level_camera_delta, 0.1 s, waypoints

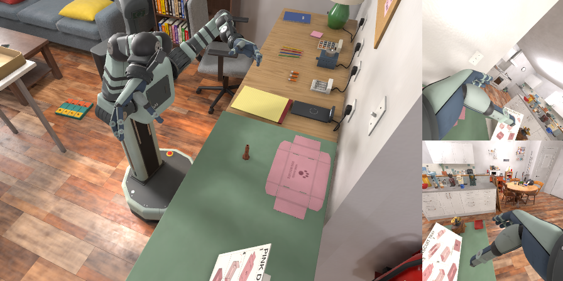R -168 479 450, 40 67 -62, -84 0 -54, 81, tips 13 -10 103, 18 89 104, 3 90 105, -11 90 102. L 115 546 855, -26 -9 -96, -96 -4 27, 81, tips 13 10 103, 18 -89 104, 3 -89 105, -11 -90 102. Base. Camera 1043, 0 76 65, 100 0 0

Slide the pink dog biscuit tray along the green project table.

R499499501500500500500 L499499501500500500500 B561494395
